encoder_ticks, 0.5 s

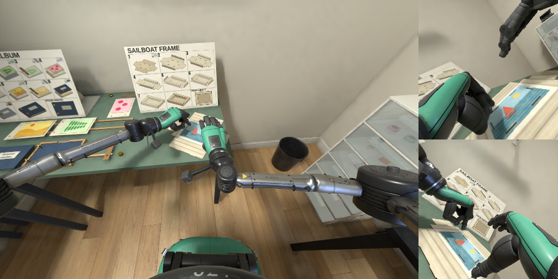R joints 61 35 -92 117 -34 -71 94, 509 24 84, 69 17 -70, 68 16 71, 94, tips 15 -8 124, 21 100 125, 4 102 125, -12 102 122, -28 102 104. L joints 59 51 -73 87 -11 14 75, 606 101 49, 40 -51 -76, -51 57 -65, 0, tips 21 -44 80, 17 -46 124, 6 -44 74, -10 -40 66, -23 -39 59. Torso joints 207. Base. Head 1 41. Camera 156 1 490, 63 1 -77, 1 -100 0
2737,2442,1003,3382,1661,1241,3119,94,15,-8,124,21,100,125,4,102,125,-12,102,122,-28,102,104,2722,2630,1214,3043,1925,2209,2898,0,21,-44,80,17,-46,124,6,-44,74,-10,-40,66,-23,-39,59,207,0,0,2048,2057,2514

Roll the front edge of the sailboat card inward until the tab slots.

2749,2385,998,3233,1645,1313,3178,79,15,3,125,21,93,126,4,97,125,-12,97,122,-28,99,105,2704,2588,1213,2996,1922,2190,2886,0,21,-45,80,17,-49,125,6,-44,75,-10,-40,66,-23,-39,59,207,0,0,2048,2058,2515
